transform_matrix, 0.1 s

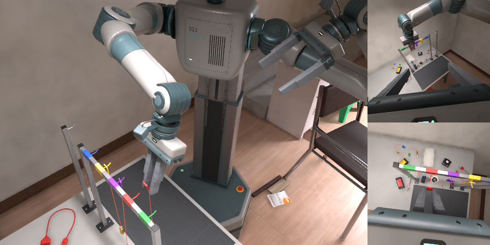R 751 70 421, 29 -14 -95, -43 -90 0, 19. L 425 297 628, 43 -66 -61, -83 -56 1, 128. Base. Camera 1194 354 1089, -70 -30 -65, -39 92 0
right matrix: 0.856 -0.427 0.290 0.751 -0.405 -0.904 -0.136 0.070 0.320 -0.001 -0.947 0.421; gripper: 0.019
left matrix: 0.349 -0.831 0.434 0.425 -0.503 -0.556 -0.662 0.297 0.791 0.013 -0.612 0.628; gripper: 0.128
base: 0.000 0.000 0.000

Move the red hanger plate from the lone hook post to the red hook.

right matrix: 0.855 -0.427 0.296 0.763 -0.406 -0.904 -0.133 0.067 0.324 -0.006 -0.946 0.414; gripper: 0.000
left matrix: 0.349 -0.831 0.433 0.426 -0.503 -0.556 -0.662 0.296 0.791 0.013 -0.612 0.628
